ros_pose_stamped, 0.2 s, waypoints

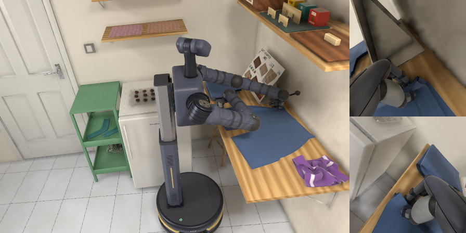R 265 238 16, 0 2 -100, -19 98 2, 2, tips 14 33 124, 21 49 125, 4 50 126, -12 49 122, -28 90 109. L 675 201 18, 17 7 -98, 4 -100 -6, 6, tips 15 -32 124, 21 -52 126, 4 -52 126, -12 -50 122, -28 -90 109. Base. Camera -55 -1277 1103, 0 81 -59, 100 -5 -7
right_pose: {position: {x: 0.2651, y: 0.2381, z: 0.0161}, orientation: {x: -0.095, y: 0.995, z: 0.010, w: 0.002}}
right_gripper: {position: 0.0022}
right_thumb: {thumb_x: 0.0137, thumb_y: 0.0325, thumb_z: 0.1242}
right_index: {index_x: 0.0213, index_y: 0.0495, index_z: 0.1254}
right_middle: {middle_x: 0.0041, middle_y: 0.0500, middle_z: 0.1258}
right_ring: {ring_x: -0.0123, ring_y: 0.0493, ring_z: 0.1221}
right_little: {little_x: -0.0278, little_y: 0.0903, little_z: 0.1088}
left_pose: {position: {x: 0.6747, y: 0.2008, z: 0.0176}, orientation: {x: -0.996, y: -0.015, z: -0.084, w: 0.033}}
left_gripper: {position: 0.0057}
left_thumb: {thumb_x: 0.0154, thumb_y: -0.0316, thumb_z: 0.1245}
left_index: {index_x: 0.0209, index_y: -0.0524, index_z: 0.1262}
left_middle: {middle_x: 0.0040, middle_y: -0.0522, middle_z: 0.1256}
left_ring: {ring_x: -0.0124, ring_y: -0.0505, ring_z: 0.1220}
left_little: {little_x: -0.0278, little_y: -0.0902, little_z: 0.1089}
base: {forward: 0.0000, left: 0.0000, turn_left: 0.000}

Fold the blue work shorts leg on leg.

right_pose: {position: {x: 0.2670, y: 0.2360, z: 0.0101}, orientation: {x: -0.095, y: 0.995, z: 0.009, w: 0.000}}
right_gripper: {position: 0.0000}
right_thumb: {thumb_x: 0.0147, thumb_y: 0.0359, thumb_z: 0.1241}
right_index: {index_x: 0.0210, index_y: 0.0473, index_z: 0.1246}
right_middle: {middle_x: 0.0041, middle_y: 0.0460, middle_z: 0.1255}
right_ring: {ring_x: -0.0122, ring_y: 0.0469, ring_z: 0.1211}
right_little: {little_x: -0.0275, little_y: 0.0905, little_z: 0.1089}
left_pose: {position: {x: 0.6745, y: 0.1968, z: 0.0116}, orientation: {x: -0.996, y: -0.011, z: -0.082, w: 0.031}}
left_gripper: {position: 0.0000}
left_thumb: {thumb_x: 0.0154, thumb_y: -0.0366, thumb_z: 0.1244}
left_index: {index_x: 0.0208, index_y: -0.0472, index_z: 0.1248}
left_middle: {middle_x: 0.0041, middle_y: -0.0523, middle_z: 0.1255}
left_ring: {ring_x: -0.0123, ring_y: -0.0478, ring_z: 0.1212}
left_little: {little_x: -0.0275, little_y: -0.0903, little_z: 0.1090}
base: {forward: 0.0000, left: 0.0000, turn_left: -0.001}
